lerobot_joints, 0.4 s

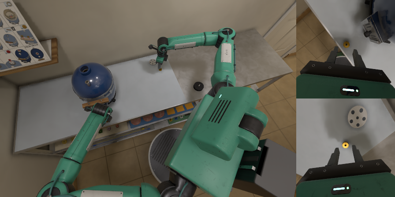R joints 89 76 -98 110 -93 82 -158, 506 -441 64, 1 0 -100, 22 -98 0, 40. L joints 97 34 -107 107 -98 74 -99, 579 125 67, 17 3 -99, 10 -99 -1, 46. Torso joints 578. Base. Camera 209 183 940, 23 -34 -91, -84 -54 -1
{"right_j1.pos": 89.4, "right_j2.pos": 75.8, "right_j3.pos": -97.5, "right_j4.pos": 110.2, "right_j5.pos": -93.2, "right_j6.pos": 81.8, "right_j7.pos": -157.8, "right_grip.pos": 37, "left_j1.pos": 97.1, "left_j2.pos": 33.6, "left_j3.pos": -107.2, "left_j4.pos": 107.0, "left_j5.pos": -98.3, "left_j6.pos": 74.3, "left_j7.pos": -99.3, "left_grip.pos": 42, "t1.pos": 578.3, "forward.pos": 0.0, "left.pos": 0.0, "turn_left.pos": 0.0}

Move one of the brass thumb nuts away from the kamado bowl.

{"right_j1.pos": 89.4, "right_j2.pos": 75.8, "right_j3.pos": -97.5, "right_j4.pos": 110.2, "right_j5.pos": -93.2, "right_j6.pos": 81.8, "right_j7.pos": -157.8, "right_grip.pos": 37, "left_j1.pos": 93.3, "left_j2.pos": 32.2, "left_j3.pos": -108.7, "left_j4.pos": 104.0, "left_j5.pos": -101.8, "left_j6.pos": 71.4, "left_j7.pos": -99.4, "left_grip.pos": 42, "t1.pos": 578.3, "forward.pos": 0.0, "left.pos": 0.0, "turn_left.pos": 0.0}
